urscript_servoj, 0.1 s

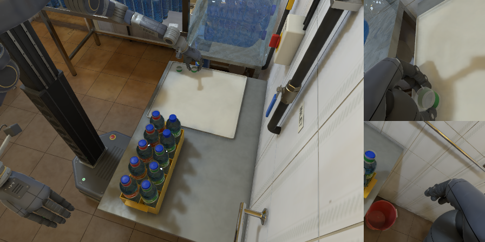R joints 88 63 -50 108 69 -97 2, 400 -429 358, 0 0 -100, 100 0 0, 96, tips 15 -12 123, 21 106 124, 4 106 125, -13 107 122, -28 104 102. L joints 95 50 -101 83 30 -45 35, 445 478 47, 0 0 -100, -89 -46 0, 28, tips 15 -27 124, 24 -70 125, 6 -70 124, -10 -40 64, -21 -39 58. Torso joints 730. Base. Camera 790 -457 995, -23 51 -83, 92 40 -1
servoj([1.5380, 1.1049, -0.8683, 1.8928, 1.2025, -1.6874, 0.0321]) # right
rq_move(0) # right
set_thumb([0.015, -0.012, 0.123]) # right
set_index([0.021, 0.106, 0.124]) # right
set_middle([0.004, 0.106, 0.125]) # right
set_ring([-0.013, 0.107, 0.122]) # right
set_little([-0.028, 0.104, 0.102]) # right
servoj([1.6562, 0.8670, -1.7601, 1.4504, 0.5179, -0.7813, 0.6110]) # left
rq_move(181) # left
set_thumb([0.015, -0.027, 0.124]) # left
set_index([0.024, -0.070, 0.125]) # left
set_middle([0.006, -0.070, 0.124]) # left
set_ring([-0.010, -0.040, 0.064]) # left
set_little([-0.021, -0.039, 0.058]) # left
set_torso([0.730])
set_base([0.000, 0.000, 0.0000])

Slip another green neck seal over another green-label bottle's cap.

servoj([1.5376, 1.1059, -0.8673, 1.8925, 1.2038, -1.6881, 0.0327]) # right
servoj([1.6613, 0.9348, -1.7287, 1.5586, 0.5738, -0.8784, 0.6198]) # left
rq_move(221) # left
set_thumb([0.018, -0.054, 0.115]) # left
set_index([0.022, -0.053, 0.120]) # left
set_middle([0.006, -0.055, 0.120]) # left
set_ring([-0.010, -0.040, 0.061]) # left
set_little([-0.020, -0.039, 0.056]) # left
